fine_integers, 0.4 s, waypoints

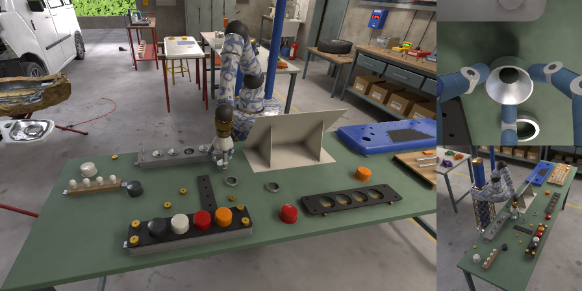R 412 -240 36, 0 -1 -100, 49 87 -1, 44, tips 0 -31 146, 26 15 146, -26 15 146. Base. Camera 1221 -431 700, -81 17 -57, 20 98 1
41161,-23960,3608,7987,30357,-119,4424,0,-3068,14601,2559,1500,14616,-2609,1488,14626,0,0,0

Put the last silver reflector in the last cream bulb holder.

39335,-26132,10020,7994,30358,-111,2923,0,-2053,14251,1273,735,14064,-1292,711,14126,0,-20,0
